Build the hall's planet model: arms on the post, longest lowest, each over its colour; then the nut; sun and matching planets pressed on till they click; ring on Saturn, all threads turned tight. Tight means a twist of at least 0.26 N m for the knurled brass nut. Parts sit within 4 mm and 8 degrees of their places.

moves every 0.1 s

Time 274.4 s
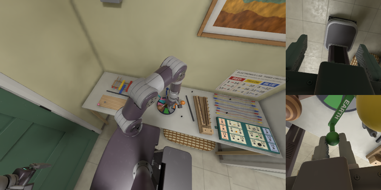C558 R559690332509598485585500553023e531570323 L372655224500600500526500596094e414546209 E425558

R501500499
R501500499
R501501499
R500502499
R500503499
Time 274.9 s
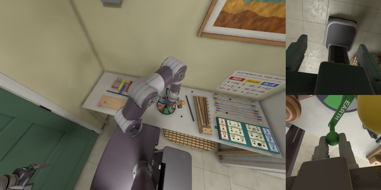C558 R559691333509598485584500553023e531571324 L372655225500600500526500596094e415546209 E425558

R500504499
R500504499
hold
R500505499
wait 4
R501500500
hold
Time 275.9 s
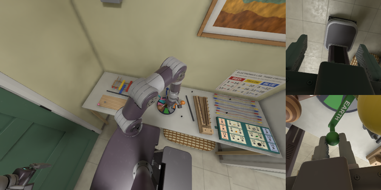C558 R559691333509598485584500553023e531571324 L372656225500600500526500596094e415546210 E425558

hold
hold
hold
R500499499500500500500
hold
hold
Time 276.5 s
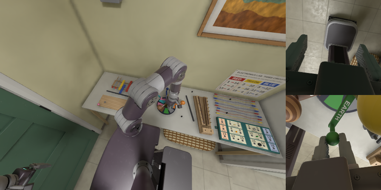C558 R558691333509598485585501553023e531571324 L372655224500600500526500596094e414546209 E425558

hold
R500499499500500500514
hold
hold
hold
R500497500
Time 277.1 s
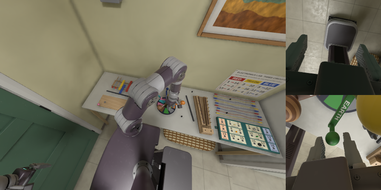C558 R558691333509598485585501553037e531571324 L372655224500600500526500596094e414546209 E425558

R500489500
R498479500500500499510
R495471500501499500500
R491470500500499501525
R488480501500498501500
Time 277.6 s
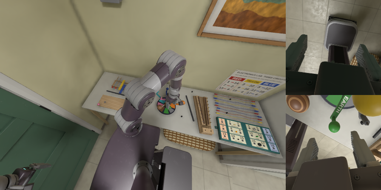C558 R556679333509598485584500555064e526562321 L372655225500600500526500597094e414546209 E425558

R483493502500497501512
R476501503500496501500
R467504504500495501506
R454505507501493502500
R443505508501491503500
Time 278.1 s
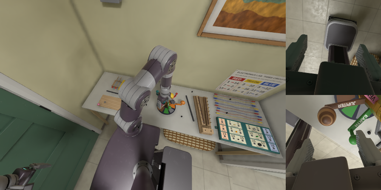C558 R538680336509599487578502563082e517559324 L372655224500600500526500596094e414546209 E425558

R438506508501489503500
R437507509501489503500
R436507509501490503500
R436507509501490503500
R436506508501489504500
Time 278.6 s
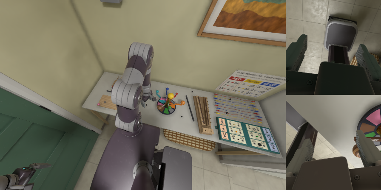C558 R505684342508599489564503577082e498559331 L372655224500600500526500596094e415546209 E425558

R436507508501489504500
R436507508502490504500
R436507508502490504500
R437507508501489503500
R437507508501489503500
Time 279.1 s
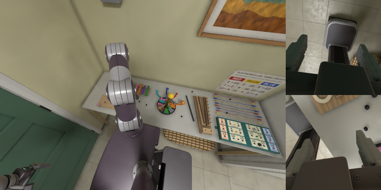C558 R472687347507599492547504588082e474562336 L372656224500600500526500596094e415546209 E425558

R436507508501490504500
R436507508501490504500
R437506508501489503500
R437506509502489503500
R436506509502489504500
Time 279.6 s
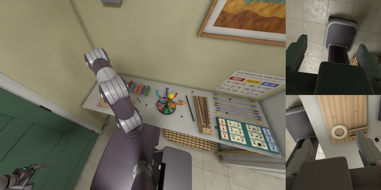C558 R439691353505600496529503596082e451568335 L372656224500600500526500596094e415546209 E425558

R436506508501489503500
R437506508501490503500
R437507509502490503500
R438509509502489503500
R440512508501490502500
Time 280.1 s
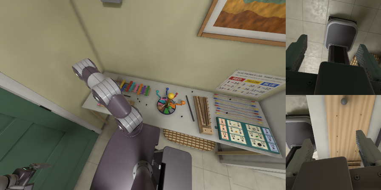C558 R406696359502600499509501600082e434579333 L372656224500600500526500596094e415546209 E425558

R448518507501491502500
R459523506501493502500
R473522504501495502500
R484516502501497502500
R493508501
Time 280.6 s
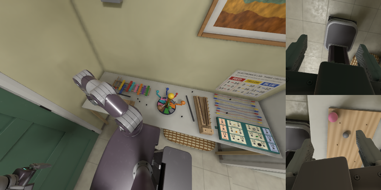C558 R389706361501600500500500600082e424596332 L373656224500600500526500596094e416546209 E425558

hold
R500499499
hold
R500501499501500500484
R498509500
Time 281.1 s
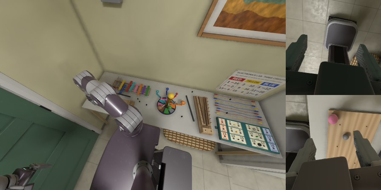C558 R389707361501600501500499600066e424597332 L373656224500600500526500596094e415546209 E425558

R496519501500500501466
R493529501
R492535501
R495533500
R499527500
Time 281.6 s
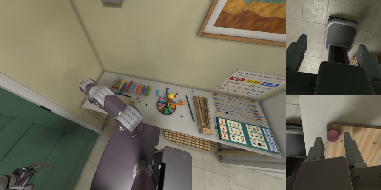C558 R385722362501600500500500600039e422614332 L373656224500600500526500596094e416546209 E425558

R501520499
R501513499501500500497
R501506499
hold
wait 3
R501498499
